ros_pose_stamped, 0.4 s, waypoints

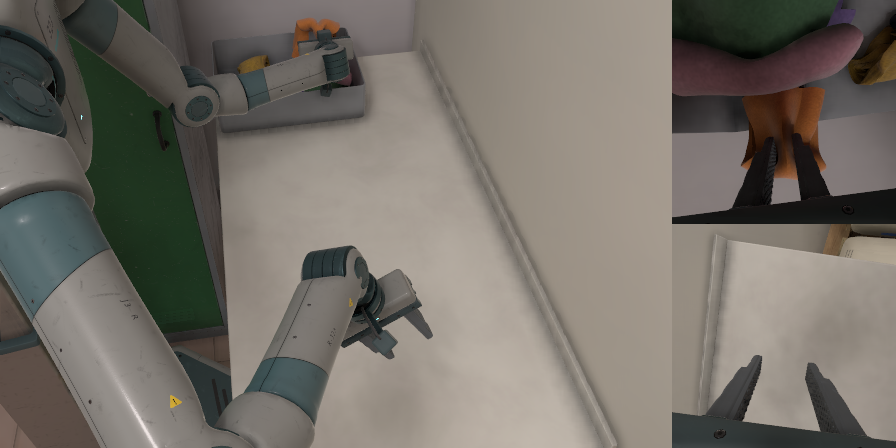R 520 -350 157, 46 6 -88, -89 3 -46, 58. L 655 599 130, 14 94 -30, -99 14 -1, 22. Base. Camera 258 -855 1029, 20 65 -73, 95 -30 -1
right_pose: {position: {x: 0.5205, y: -0.3502, z: 0.1569}, orientation: {x: -0.682, y: 0.691, z: -0.144, w: 0.192}}
right_gripper: {position: 0.0584}
left_pose: {position: {x: 0.6555, y: 0.5987, z: 0.1297}, orientation: {x: -0.529, y: 0.607, z: 0.386, w: 0.449}}
left_gripper: {position: 0.0224}
base: {forward: 0.0000, left: 0.0000, turn_left: 0.000}

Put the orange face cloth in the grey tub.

left_pose: {position: {x: 0.6529, y: 0.5794, z: 0.1259}, orientation: {x: -0.529, y: 0.607, z: 0.387, w: 0.450}}
left_gripper: {position: 0.0264}
base: {forward: 0.0000, left: -0.0001, turn_left: 0.000}
